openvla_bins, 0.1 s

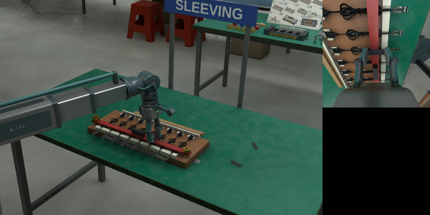R -28 112 1619, 9 92 39, -54 38 -75, 44. Base. Camera 903, 1 -89 -45

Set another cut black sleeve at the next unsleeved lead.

128 129 128 128 128 128 106 128 128 128
